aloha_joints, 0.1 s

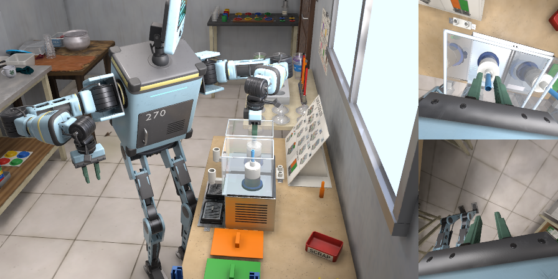R joints 137 96 -109 137 92 -95 42, 300 -404 241, 0 0 -100, 0 -100 0, 29. L joints 124 49 -91 112 100 -94 115, 455 221 297, 0 -1 -100, 79 -62 0, 26. Torso joints 437. Base. Camera 1612 -660 1109, -75 44 -50, 52 86 -3
[2.164, 0.853, -1.581, 1.954, 1.739, -1.641, 2.010, 0.23, 2.397, 1.672, -1.904, 2.396, 1.608, -1.663, 0.735, 0.26, 0.437, 0.000, 0.000, 0.000]

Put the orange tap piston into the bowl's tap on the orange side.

[2.165, 0.853, -1.580, 1.953, 1.740, -1.642, 2.010, 0.23, 2.397, 1.672, -1.904, 2.396, 1.608, -1.663, 0.735, 0.26, 0.437, 0.000, 0.000, 0.000]
